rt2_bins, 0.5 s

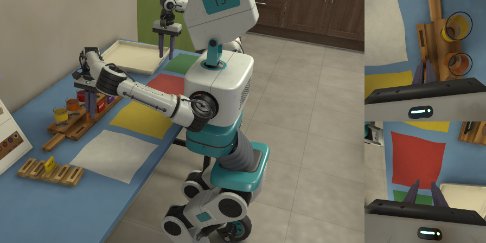R 397 -317 148, 1 0 -100, 100 1 1, 40. L 533 166 45, 0 17 -99, 100 0 0, 7. Base. Camera -295 1360 961, 28 -79 -55, -93 -36 4

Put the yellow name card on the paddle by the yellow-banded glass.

0 128 128 128 128 128 128 175 128 129 138 128 128 128 199 128 128 128
